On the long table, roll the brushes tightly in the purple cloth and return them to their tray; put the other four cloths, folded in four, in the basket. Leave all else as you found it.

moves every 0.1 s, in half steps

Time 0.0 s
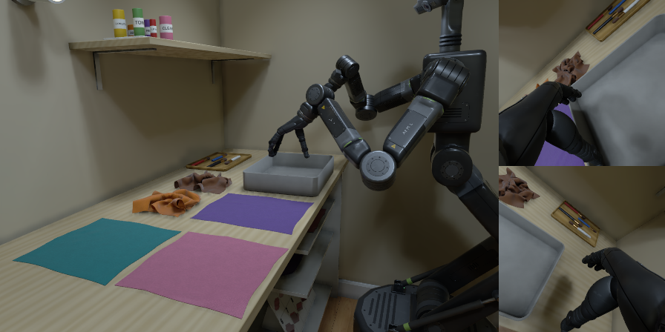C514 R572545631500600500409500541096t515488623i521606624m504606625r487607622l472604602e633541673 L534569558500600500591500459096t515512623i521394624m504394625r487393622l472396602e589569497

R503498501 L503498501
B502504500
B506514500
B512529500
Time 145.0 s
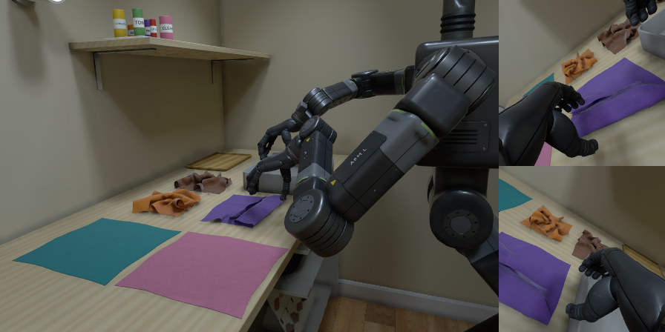C514 R519568538483598489409488539060t515509625i521584626m504584625r488585621l472587610e606512589 L513582492483598512591520464065t515493624i521414626m504412626r488413622l472411609e531569404

R505478522502504495500 L524494496501498523500
R504480520501504493500 L522494495501498522500
R501484513 L515496495500498515500
L507498497
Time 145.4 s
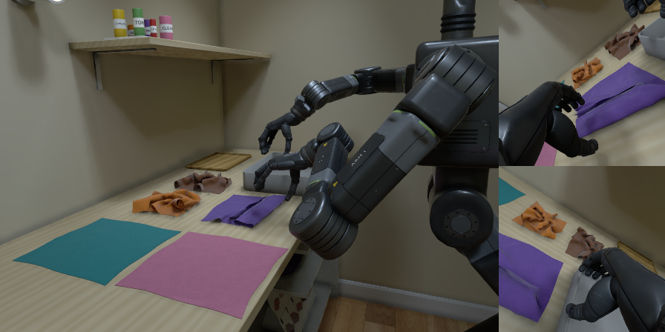C514 R519564542486599491409491542060t515509625i521584626m504584625r488585621l472587610e608509589 L517581492469594512588534466065t515493624i521414626m504412626r488413622l472411609e533570405

R502498499 L501500497501500502500
L499498498
hold
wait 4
Lt501500500i500499500
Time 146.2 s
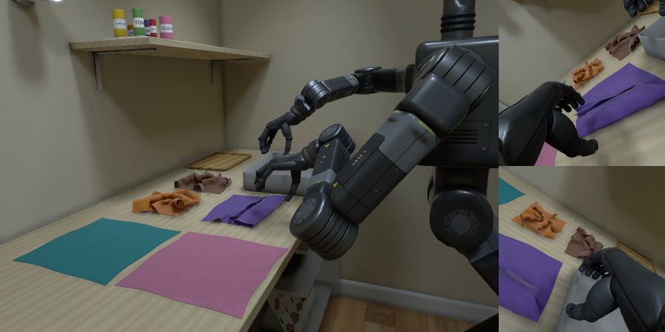C514 R520564542486599491409491542060t515509625i521584626m504584625r488585621l472587610e608509589 L517581492468594513588534466065t515493624i521414626m504412626r488413622l472411609e533571405

Lt519491501i500489499m500496500r500499500
Lt546466493i502473493m500481501r499488499l499497499
Lt553442476i504456481m500454491r497467494l495487494
Lt532428459i505458476m500447481r496459487l491475486
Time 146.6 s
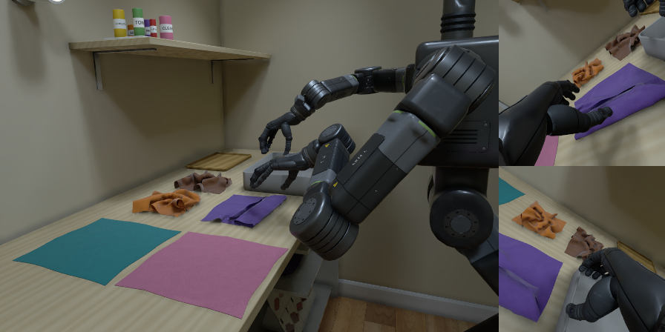C514 R520564542486599491409491542060t515509625i521584626m504584625r488585621l472587610e608509589 L517581492468594513588534466059t569451611i524376614m504378623r486389619l470404607e533571405

Lt497435457i503476484m501459478r496460479l489470478
Lt485460472i501491492m501480485r498475482l493480484
Lt486482487i501495494m500492492r499489490
Lt493494496r499495495l499498497
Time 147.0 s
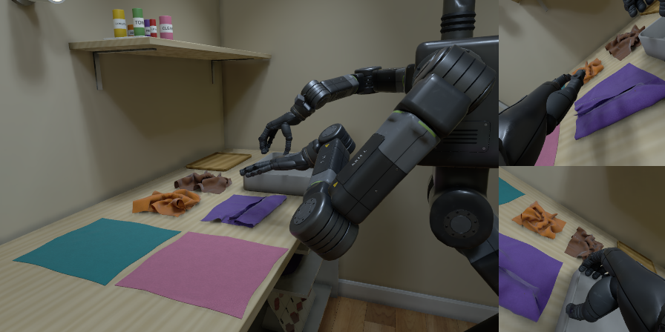C514 R520564542486599491409491542060t515509625i521584626m504584625r488585621l472587610e608509589 L517581492468594513588534466030t560399575i526360600m505348604r483357600l461380589e533571405

L502500499t495497499l499500499
L509510505
L516520511501502502500l499497496
L522528515502502504500l499496495
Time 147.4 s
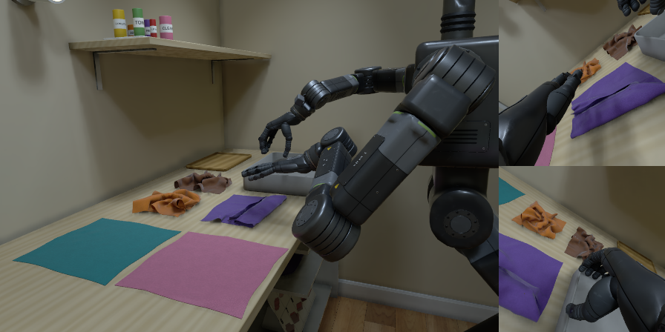C514 R520564542486599491409491542060t515509625i521584626m504584625r488585621l472587610e608509589 L518583493468594513587535466030t556396574i527357597m504347602r482355597l461381590e534572406

L522530516502502504500
L526532519502504504500
L527536521502504504500e514512512
R501498497 L529538522502504506500e514512513
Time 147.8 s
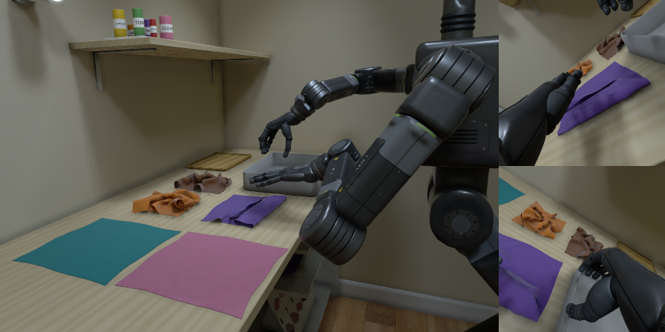C514 R520564542486599491409491542060t515509625i521584626m504584625r488585621l472587610e608509589 L523591498465593514585538464030t556396574i527357597m504347602r482355597l461380589e538574408

L527540523502504506500e516512513
L526542519
L519544514501502502500
L512542508
